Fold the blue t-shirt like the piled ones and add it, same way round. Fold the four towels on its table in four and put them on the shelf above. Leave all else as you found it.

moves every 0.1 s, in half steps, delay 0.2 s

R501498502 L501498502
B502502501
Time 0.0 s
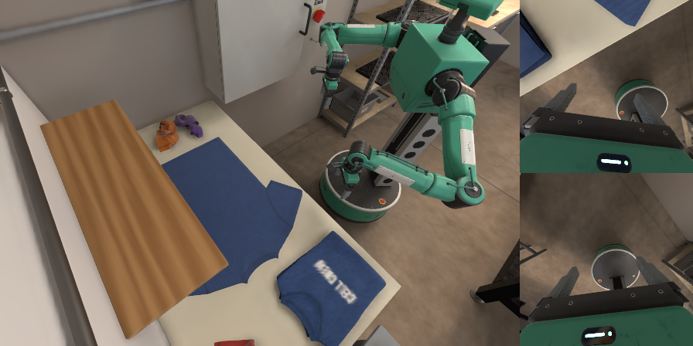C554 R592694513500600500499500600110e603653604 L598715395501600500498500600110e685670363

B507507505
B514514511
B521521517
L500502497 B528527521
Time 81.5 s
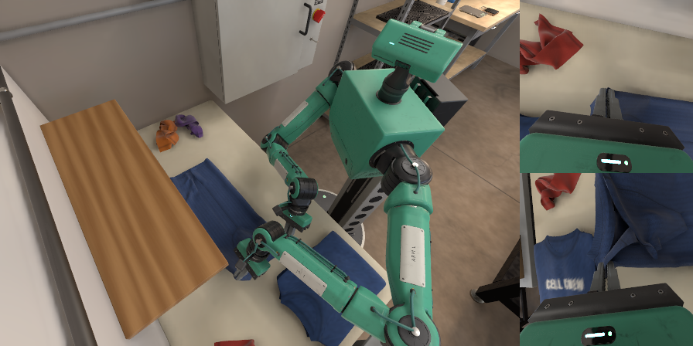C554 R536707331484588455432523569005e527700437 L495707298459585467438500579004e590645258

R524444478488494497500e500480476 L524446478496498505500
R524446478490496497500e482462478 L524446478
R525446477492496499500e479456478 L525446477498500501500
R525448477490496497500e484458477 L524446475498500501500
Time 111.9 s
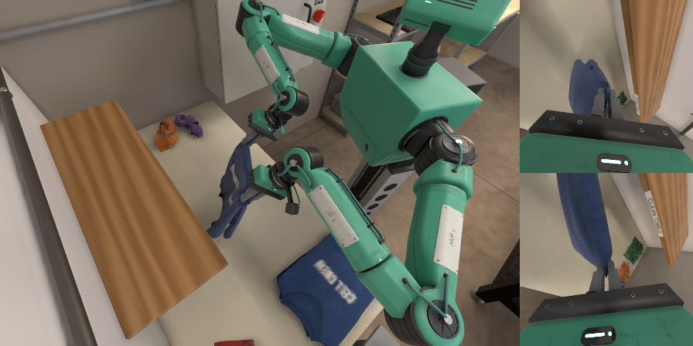C554 R499648384439579495421439493008e501588469 L504649331439579494421438493008e600623261

B465510576
B464511579
B465510578
B466510576
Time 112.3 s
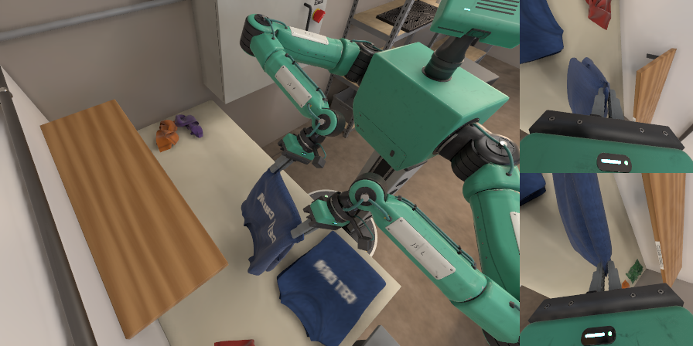C554 R525648357442579482425439476008e508588439 L542649306441579481425438476008e651623259

B468510570
B471509564
B474508557
B478507548
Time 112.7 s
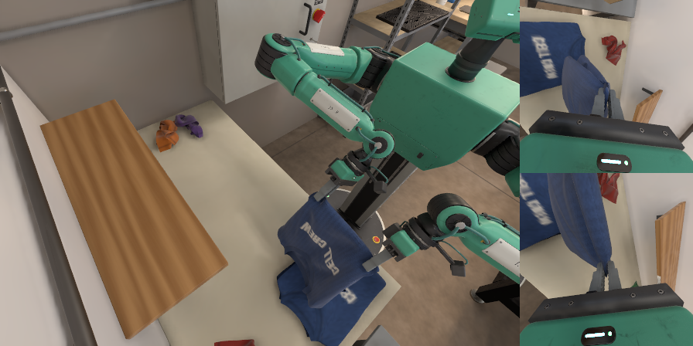C554 R556648335447579469432439460008e521589413 L583649290447579469432438460008e698623267

B484505536
B489503524
B495502512
hold
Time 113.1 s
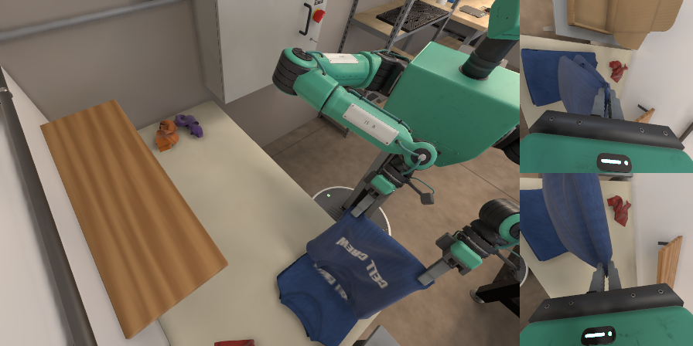C554 R577647327451579463438439452008e530589401 L610649285451579462438438452008e723623276

hold
hold
hold
R504496505 L504496505
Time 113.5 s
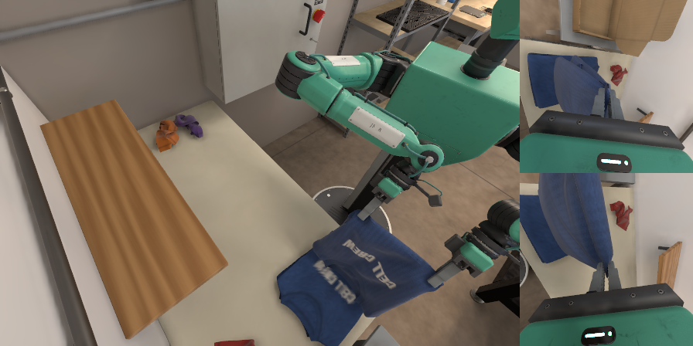C554 R578648325452579462438439451008e530589400 L611649284452579462438439451008e724623276

hold
hold
hold
hold
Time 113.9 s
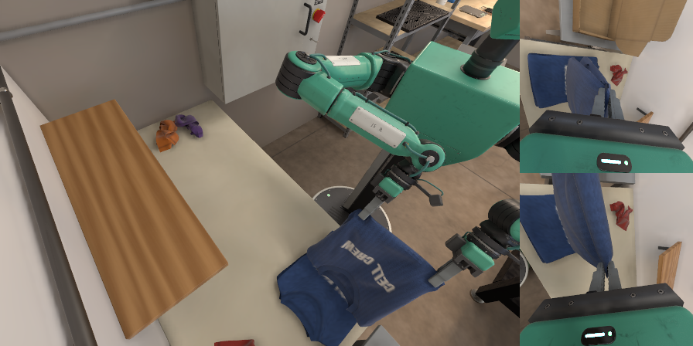C554 R578648326452579462438439451008e530589400 L612649284452579462438438451008e724623276

hold
hold
hold
hold
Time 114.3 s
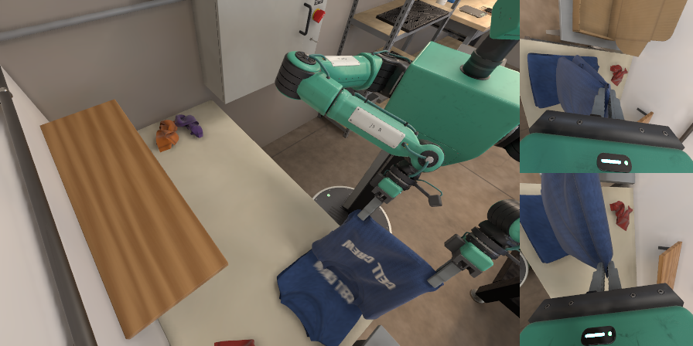C554 R578648326452579462438439451008e530589400 L611649284452579462438438451008e724623276

hold
hold
hold
hold
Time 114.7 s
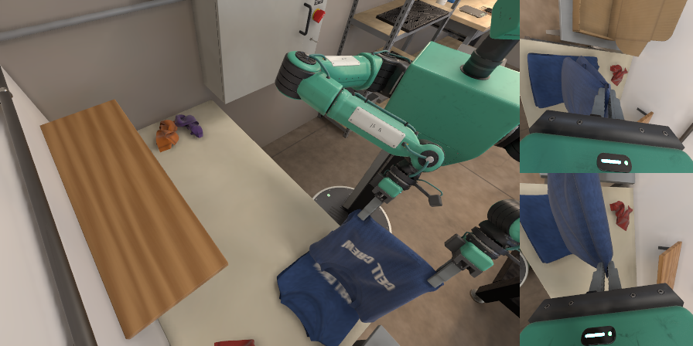C554 R578648326452579462438439451008e530589400 L611649284452579462438438451008e724623276

hold
hold
hold
hold
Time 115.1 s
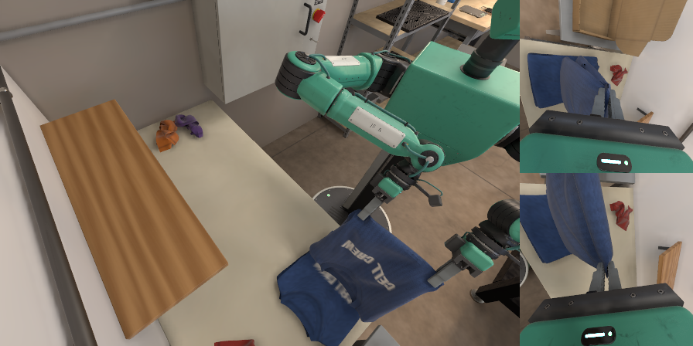C554 R578648326452579462438439451008e530589400 L611649284452579462438438451008e724623276

hold
hold
hold
hold
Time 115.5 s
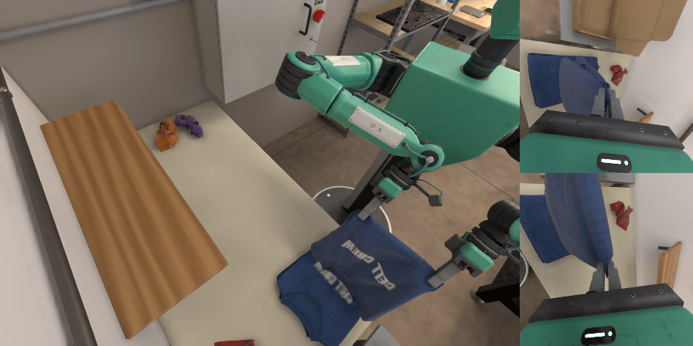C554 R578648326452579462438439451008e530589400 L611649284452579462438438451008e724623276

hold
hold
hold
hold
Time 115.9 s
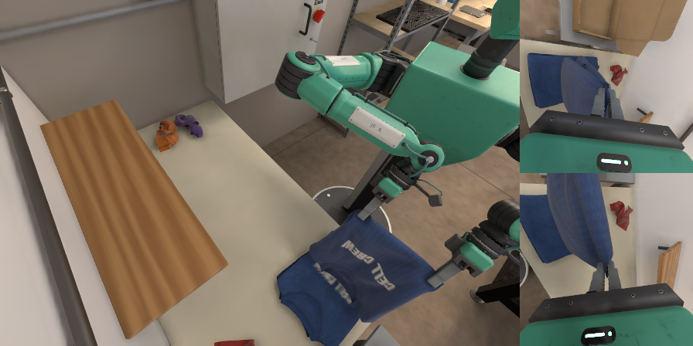C554 R578648326452579462438439451008e530589400 L611649284452579462438438451008e724623276

hold
hold
R481498494 L481496494
R462496485498500501500 L464494484498500501500
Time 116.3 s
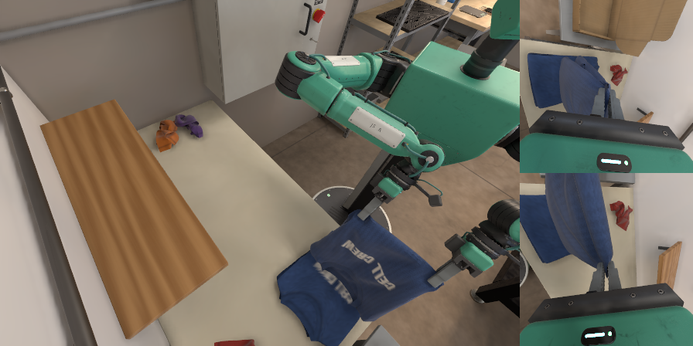C554 R578648326452579462438439451008e530589400 L611649284452579462438438451008e724623276

R454496481 L454494481
R454496481497500502500 L454496481498500504500
R457496482 L459494480
R459496480498500504500 L460494479
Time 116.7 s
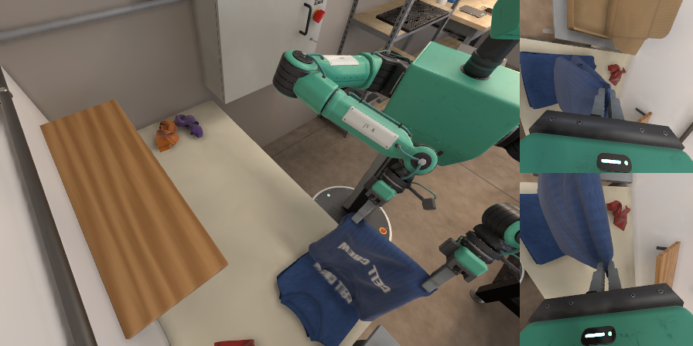C554 R572647322452579462438438451008e528590403 L605649281452579461438438451008e719624276

R460496479 L459494480e462496498
R459496480 L459496480497500502500e464494499
R459496480497498502500e494502509 L458494479
R459496480e496500508 L459494478498498504500
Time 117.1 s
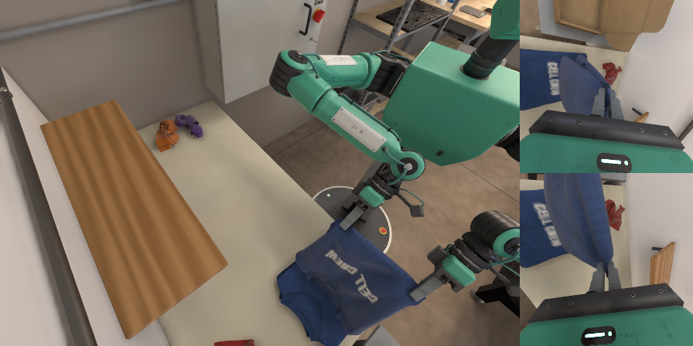C554 R561647317450577461439437452008e526591406 L595648275450578461439437452008e710624275

R459496478 L459496478
R459498478500500503500 L461498476
R460496475498500504500 L461496476497500502500
R461498476 L461496476
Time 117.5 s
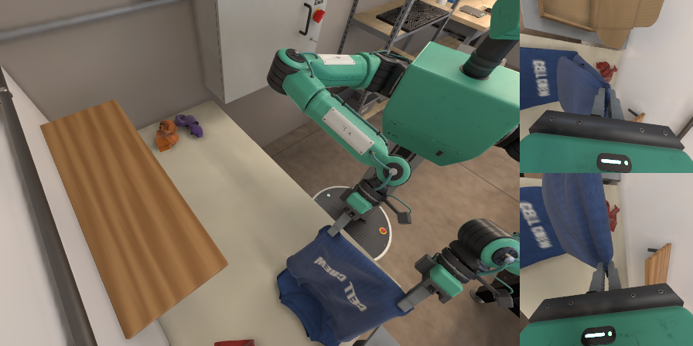C554 R552647312450577460440436452008e525592408 L586648270450576460441435452008e702624275

R462498475497500502500 L461496476498500504500
R462498475 L461496476
R462498475498498504500 L462496475
R462496475e504504492 L462496475498500501500e466496507
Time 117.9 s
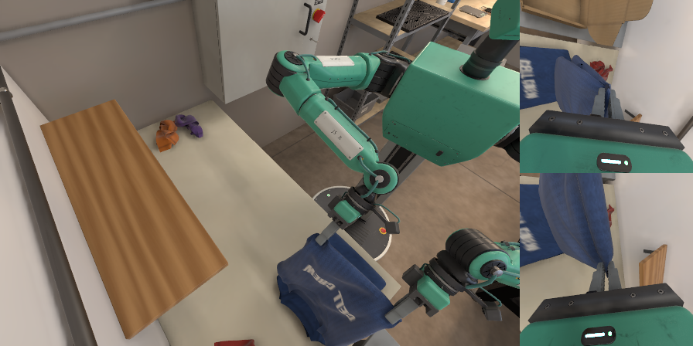C554 R544647306448575459441434454008e525593407 L577648264448575459442434453008e695625276

R463498473e505502489 L463496473497500502500e465494506
R463498473497500502500 L463498473498500504500e463498507
R464500474 L464500474
R464500474 L464500474
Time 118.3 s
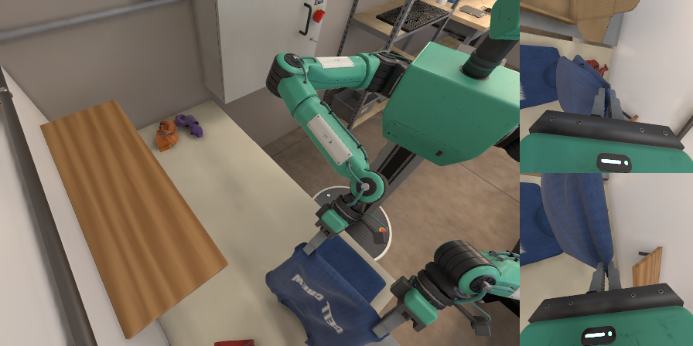C554 R535647300448574458442433454008e525594406 L569648258448574458442433454008e688624277

R463500473500500503500 L464500474497500502500
R461502474 L464500474
R464506474497500502500 L464504474498500504500
R468510476497500502500 L470510475
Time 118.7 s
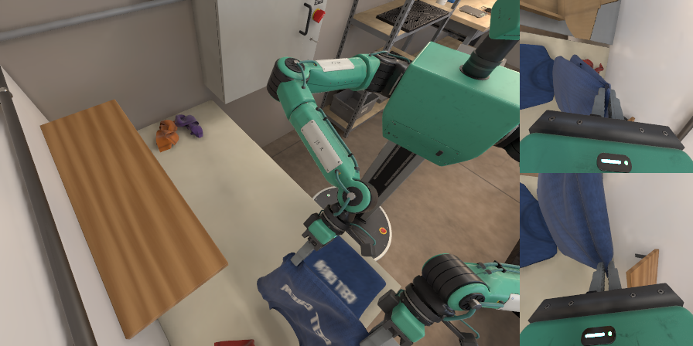C554 R527648293447573458443432454008e526596404 L560649251447573457443432455008e681624279

R486524491 L486524491
R505536504e501516492 L504536505e501516502
R517542513 L515542514e512520499
R521538515 L521538515e516522498
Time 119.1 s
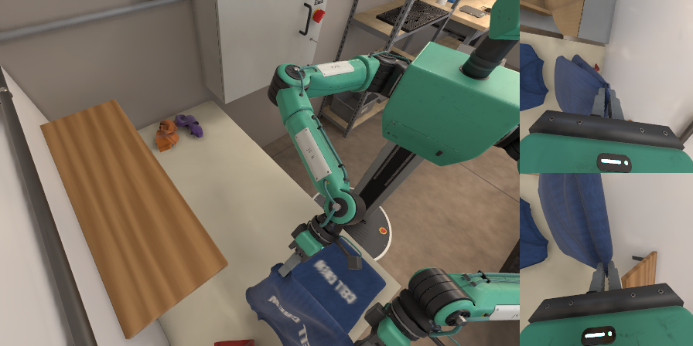C554 R522652289446573457443431455008e526600402 L555653247446572457443431455008e678626280

R522536521 L526536518
R528532525 L528530522
R533524528 L532524527
R537518530502500499500 L535520529502500499500
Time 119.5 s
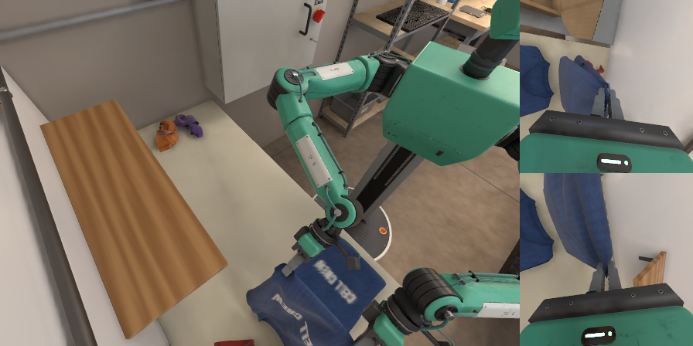C554 R526661292446572457443431455008e525603403 L559662251446572457444431455008e683631279

R537516530 L537516530
R535520529 L535520529e526508496
R533524528502500499500e498508501 L534524527502500499500
R533526528e498508501 L533524525
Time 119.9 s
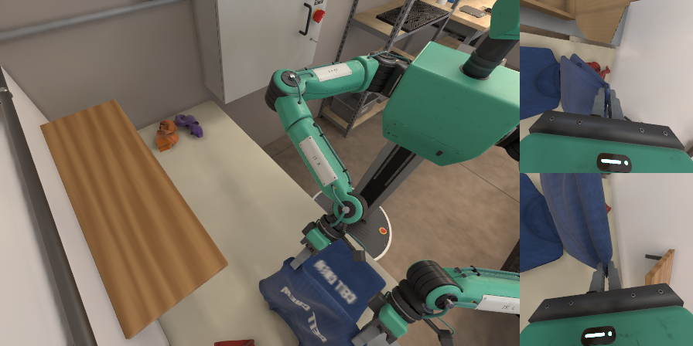C554 R533665298446573457443431455008e524605404 L567667256446573457443431455008e690634278

R532526527e500510497 L532526527
R530526525502500499500 L530528525502498499500
R530526525 L530528525
R528528525 L528526522500500497500
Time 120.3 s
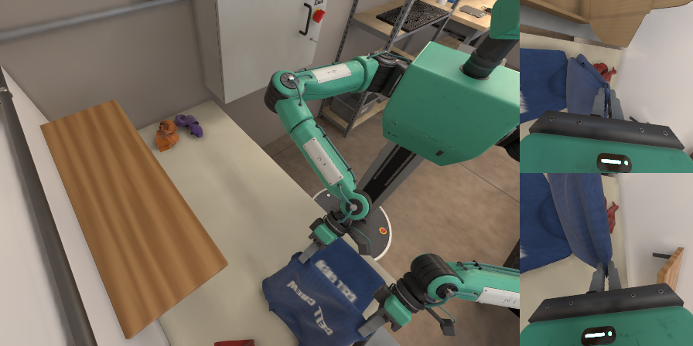C554 R540672304447573458442432454008e524606404 L573673262447573458443432454008e696636278

R516518515 L516516515
R507504507 L506504508500500500500
hold
L501498502
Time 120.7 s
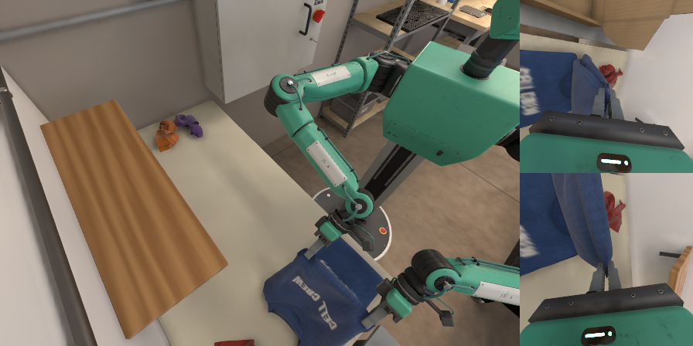C554 R544676307447574458442433454008e524609404 L578677265448574458442433454008e699639278

hold
hold
L503498500
R501496502
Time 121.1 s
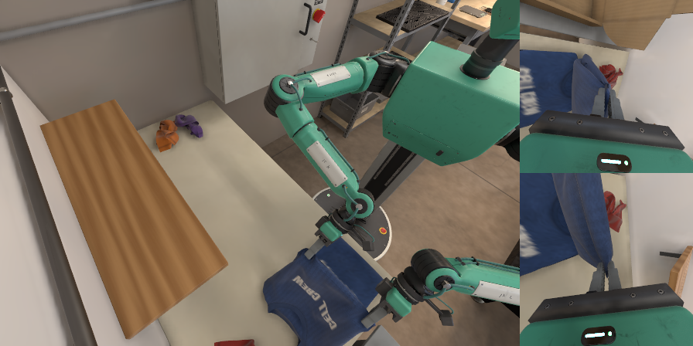C554 R544676307447574458442433454008e524609404 L578677265448574458442433454008e699639278

L503496500
hold
hold
hold
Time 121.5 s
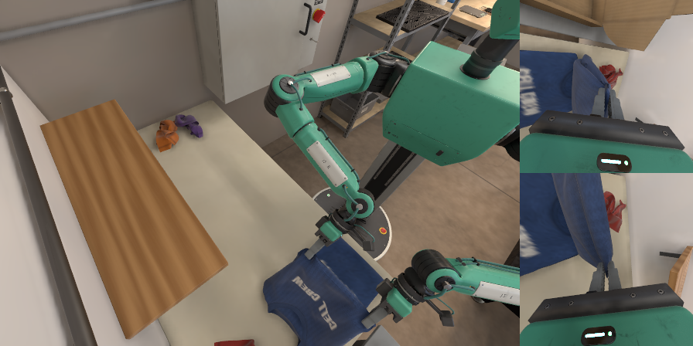C554 R545676307447574458442433454008e524609404 L578677265448574458442433454008e700639278

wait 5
R513510511 L514510512
R524522520500498500500 L525522521
R532528524 L529528523
R530526525 L529526523
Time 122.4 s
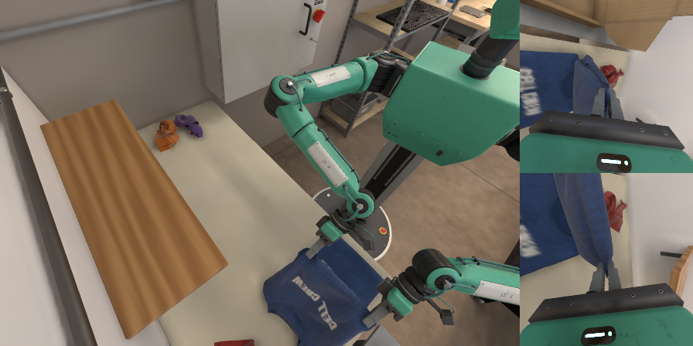C554 R547679309448574458442433454008e524610404 L581680267448574458442433454008e702640278

R529528523 L529528523e521510502
R528528522 L526528523
R529528523e505514489 L526526523
R528526525e507514490 L529526523
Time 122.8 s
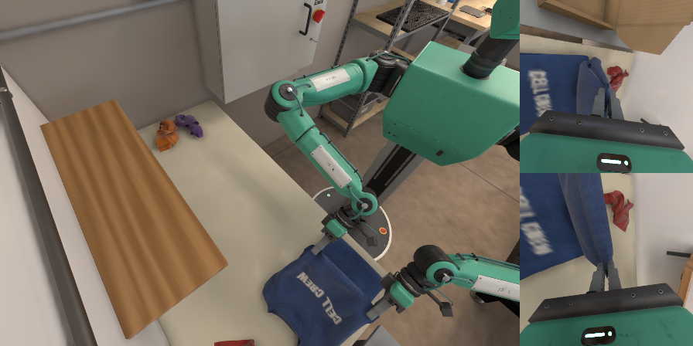C554 R553685313448574458442433454008e524614403 L586686271448574458442433454008e707643279

R526526523502500499500e506514491 L528526522
R528526522 L526528523
R526528523 L526530523
R526530523 L526528523
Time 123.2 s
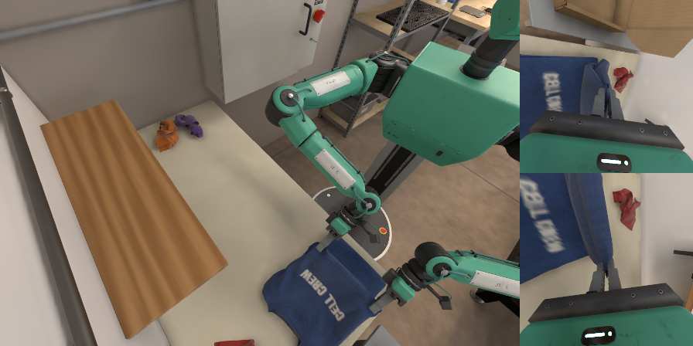C554 R558690317448574458442433453008e525616402 L592691275448574458442433454008e711645279

R526528523 L526528523
R526528523 L527528520
R526528523 L527528520e516510505
R526528523 L526528523
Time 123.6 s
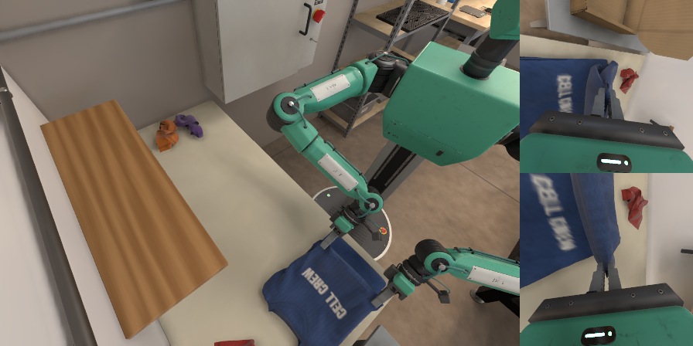C554 R564698322448575458442433453008e527622400 L598699280448574458442433454008e717650281

R526530523 L526530523e519526513
R526530523 L526530523e523536518
R526528523 L525530521e523534518
R526528523 L525528521e521534519
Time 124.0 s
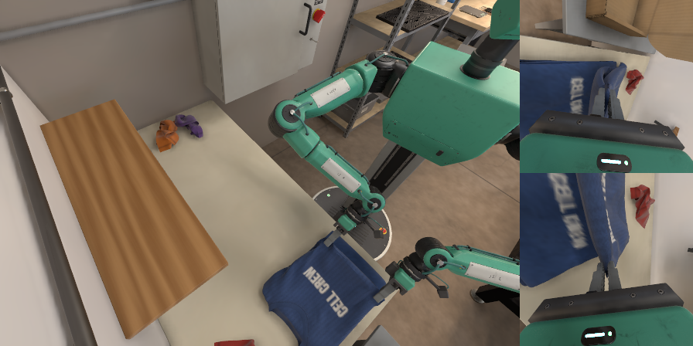C554 R570705327448575458442433453008e528627398 L604706285448574458442433453008e722655284

R526528523 L525528521e524536522
R526528523 L525528521e522532521
R525528521 L528528522e524530522
R526530523 L526528523e525534524
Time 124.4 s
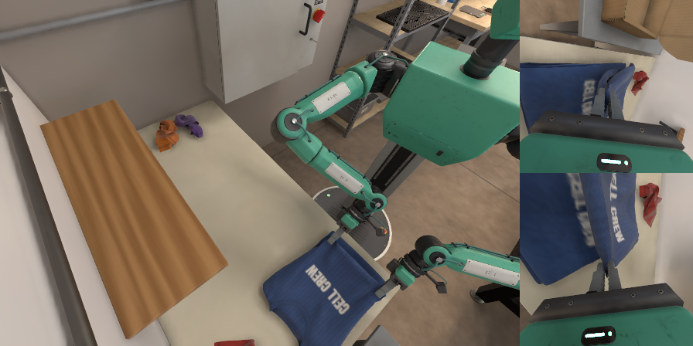C554 R575711331448574458442433453008e531633396 L609712289448574458442433454008e727662288

R528528525500500497500 L526528523502500499500e521526522
R528528525 L528530525
R526528523502498499500 L526528523500500497500
R528530525503498498500 L528530525e518520519
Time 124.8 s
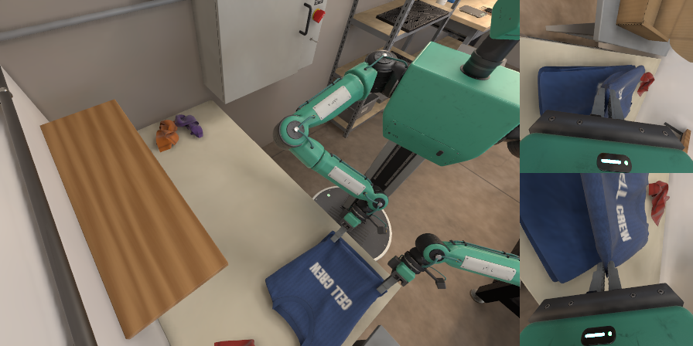C554 R580717335449575459441434453008e533637395 L614718293448575459442434453008e731666292

R526526523 L526528523502500499500e523526525
R525526524 L526526523503500498500e521522522
R516514515502500499500 L515514514
L505504506
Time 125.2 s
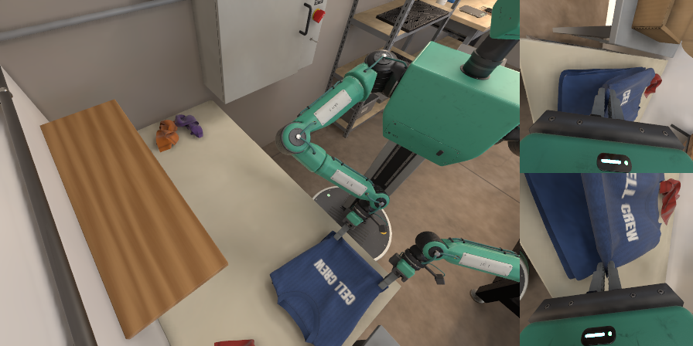C554 R586724340450576459441435452008e536644394 L620725298449576460440435452008e737671297

hold
hold
R500498503 L501498502
hold
